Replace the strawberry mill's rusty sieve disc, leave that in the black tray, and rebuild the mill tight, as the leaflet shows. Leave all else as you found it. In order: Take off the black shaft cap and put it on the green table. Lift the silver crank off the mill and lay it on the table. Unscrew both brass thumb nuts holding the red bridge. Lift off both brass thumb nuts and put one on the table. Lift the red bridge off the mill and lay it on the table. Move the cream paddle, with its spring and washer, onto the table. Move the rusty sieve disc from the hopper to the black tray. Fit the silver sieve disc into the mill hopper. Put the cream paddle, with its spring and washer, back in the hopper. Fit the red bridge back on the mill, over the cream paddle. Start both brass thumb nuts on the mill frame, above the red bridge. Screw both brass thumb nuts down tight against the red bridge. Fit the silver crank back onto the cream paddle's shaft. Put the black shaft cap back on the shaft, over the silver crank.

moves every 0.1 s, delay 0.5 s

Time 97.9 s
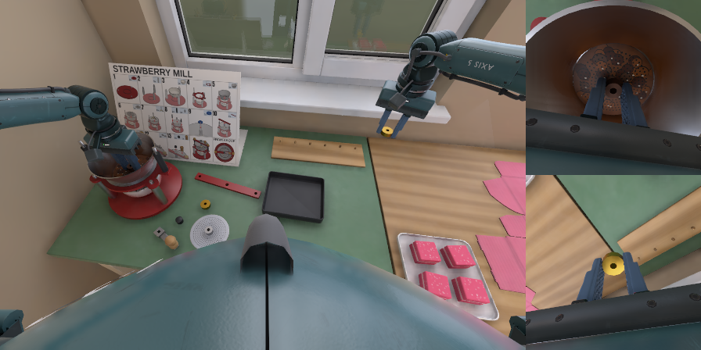C552 R583605370500600500412500548027e604535299 L406626355500600500401500511022e386537291 E501553

L501482500
L500489500e499492498
hold
hold
hold
L500486500
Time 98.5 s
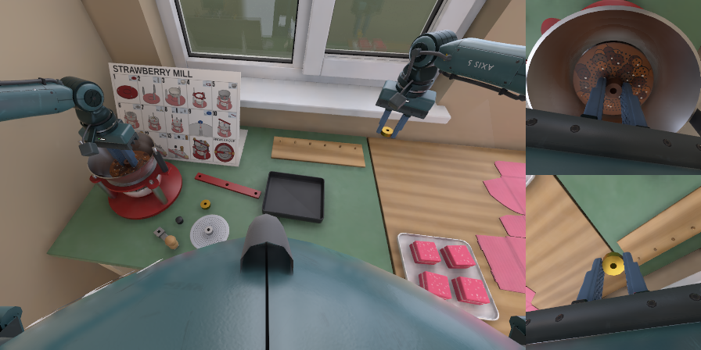C552 R583605370500600500412500548027e604535299 L406621355500600500401500511021e385535290 E501553

L500470500
L502458500
L507456499500500500500
L522456498501500500500e500480497
L540460497502500500500e505479502
